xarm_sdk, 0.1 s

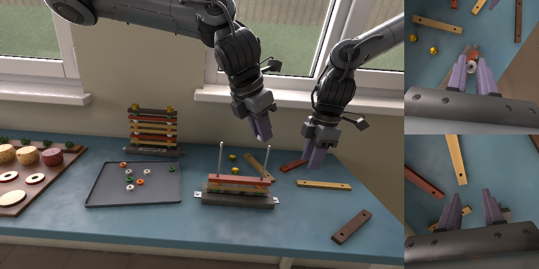R 335 -208 107, -1 0 -100, -100 1 1, 36. L 279 -35 213, 19 -45 -88, -91 -42 2, 20. Base. Camera -188 110 429, 89 0 -45, 4 -100 6
right.set_servo_cartesian([335.3, -208.0, 107.3, 179.7, 0.1, -90.5])
right.set_gripper_position(324)
left.set_servo_cartesian([278.7, -34.7, 212.6, 178.4, -28.9, -64.2])
left.set_gripper_position(179)
base.move(0.0, 0.0, 0.0)

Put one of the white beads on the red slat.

right.set_servo_cartesian([347.3, -247.0, 74.3, 179.9, 0.1, -90.5])
left.set_servo_cartesian([275.7, -55.6, 202.5, 178.2, -29.2, -64.0])
left.set_gripper_position(0)
base.move(0.0, 0.1, 0.0)
